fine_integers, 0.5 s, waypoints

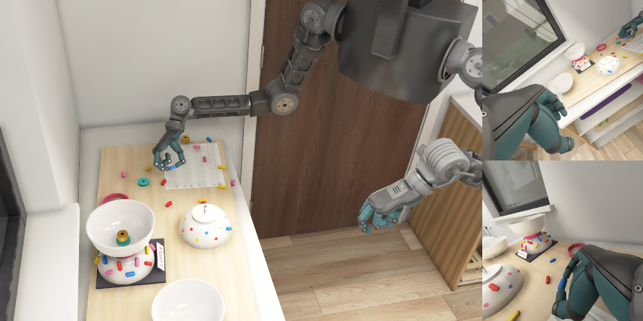R 500 -456 77, 26 68 -68, 94 -34 2, 12, tips 17 27 106, 18 64 108, 7 44 68, -10 41 61. L 518 242 313, 0 0 -100, -77 64 0, 40, tips 15 -19 125, 23 -74 125, 6 -74 125, -10 -40 66. Base. Camera 1408 492 1183, -62 -46 -63, -62 78 4
50025,-45587,7716,-20728,-14609,-9158,1166,1721,2730,10621,1757,6440,10752,666,4353,6842,-988,4124,6069,51787,24159,31284,-13260,28475,9,4010,1469,-1917,12462,2327,-7406,12542,606,-7449,12482,-1019,-4026,6618,0,0,0

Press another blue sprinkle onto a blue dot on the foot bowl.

54322,-34242,6085,-18917,-11708,-11885,968,1711,2750,10571,1755,6178,10658,665,4354,6881,-986,4077,6139,51800,24170,31345,-13261,28472,-1,3981,1468,-1948,12393,2325,-7426,12545,603,-7468,12487,-1032,-4030,6572,-2,8,-1
